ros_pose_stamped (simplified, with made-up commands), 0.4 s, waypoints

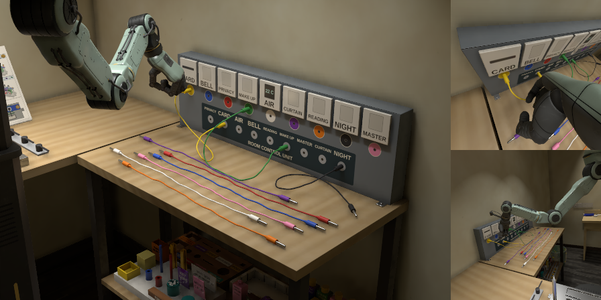R 663 401 971, -1 42 -91, 64 -70 -33, 12, tips 22 34 129, 24 79 130, 7 52 89, -13 48 80. Camera -502 -1263 1620, 60 70 -39, 76 -66 0
pose: {position: {x: 0.6629, y: 0.4008, z: 0.9712}, orientation: {x: -0.919, y: -0.330, z: -0.069, w: 0.203}}
gripper: {position: 0.0119}
thumb: {thumb_x: 0.0222, thumb_y: 0.0343, thumb_z: 0.1287}
index: {index_x: 0.0236, index_y: 0.0786, index_z: 0.1303}
middle: {middle_x: 0.0075, middle_y: 0.0521, middle_z: 0.0891}
ring: {ring_x: -0.0132, ring_y: 0.0483, ring_z: 0.0796}

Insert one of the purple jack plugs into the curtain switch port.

pose: {position: {x: 0.6319, y: 0.3920, z: 0.9388}, orientation: {x: -0.818, y: -0.553, z: -0.068, w: 0.144}}
gripper: {position: 0.0121}
thumb: {thumb_x: 0.0224, thumb_y: 0.0340, thumb_z: 0.1288}
index: {index_x: 0.0233, index_y: 0.0791, index_z: 0.1302}
middle: {middle_x: 0.0074, middle_y: 0.0521, middle_z: 0.0893}
ring: {ring_x: -0.0132, ring_y: 0.0483, ring_z: 0.0798}
